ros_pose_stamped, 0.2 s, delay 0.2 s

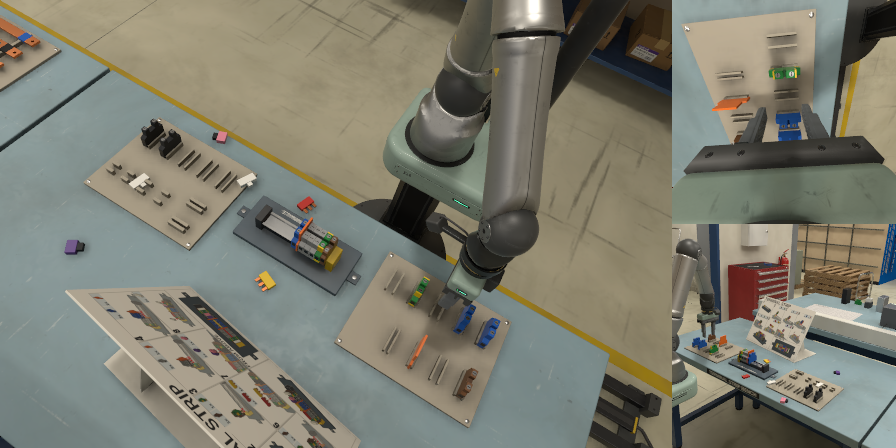R 400 170 106, 0 -1 -100, -100 0 0, 50. Base. Camera 816 75 840, -48 -17 -86, -51 85 12
pose: {position: {x: 0.4000, y: 0.1701, z: 0.1059}, orientation: {x: 0.707, y: -0.707, z: 0.002, w: 0.003}}
gripper: {position: 0.0500}
base: {forward: 0.0000, left: 0.0000, turn_left: 0.000}

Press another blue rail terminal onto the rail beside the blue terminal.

pose: {position: {x: 0.3942, y: 0.2187, z: 0.0785}, orientation: {x: 0.707, y: -0.707, z: 0.000, w: 0.000}}
